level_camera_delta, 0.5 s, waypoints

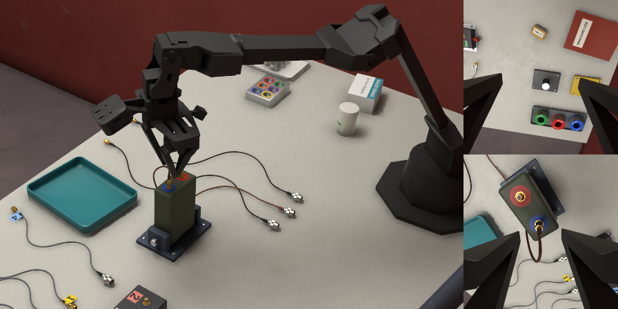R -53 751 956, 2 100 -1, 47 -2 -88, 36. L -300 615 437, 6 100 4, -48 7 -88, 66. Camera 1734, 4 60 80, 100 -6 0

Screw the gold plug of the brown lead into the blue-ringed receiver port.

R507443502500500501509 L500500500500500500500
